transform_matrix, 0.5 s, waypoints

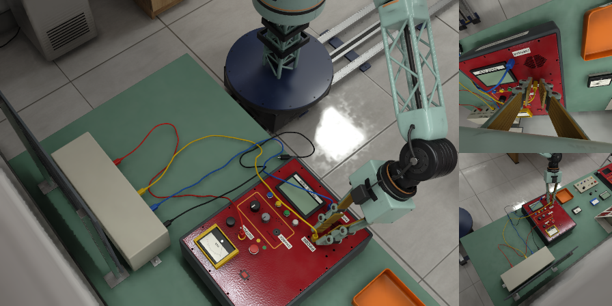R 689 842 134, 46 -21 -86, 41 91 0, 21. Base. Camera 1180 1068 1356, -32 -39 -87, -78 63 1
matrix: -0.787 0.414 0.458 0.689 0.356 0.910 -0.211 0.842 -0.504 -0.003 -0.863 0.134; gripper: 0.021
base: 0.000 0.000 0.000

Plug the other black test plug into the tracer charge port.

matrix: -0.788 0.414 0.456 0.684 0.357 0.910 -0.211 0.845 -0.502 -0.003 -0.865 0.152; gripper: 0.028
